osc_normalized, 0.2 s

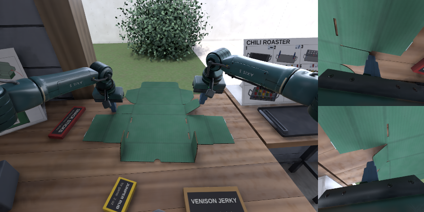R 648 -186 63, 25 3 -97, 3 100 4, 0. L 654 202 14, 24 1 -97, 0 100 2, 0. Base. Camera 115 0 448, 79 0 -61, 0 -100 0

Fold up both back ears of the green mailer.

[0.006, 0.103, 0.076, 0.144, -0.005, -0.003, 1.00, 0.000, 0.000, 0.000, 0.000, 0.000, 0.000, 1.00, 0.000, 0.000, 0.000]
